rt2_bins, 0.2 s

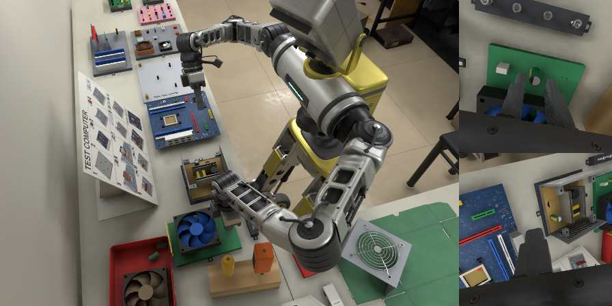R 311 -243 169, 5 50 -87, 9 86 50, 0. L 372 138 57, 0 0 -100, 11 99 0, 24. Base. Camera 539 559 996, -23 -56 -80, -92 39 -1

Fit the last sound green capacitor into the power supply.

0 128 128 128 128 128 128 255 128 128 116 128 128 128 198 128 128 128
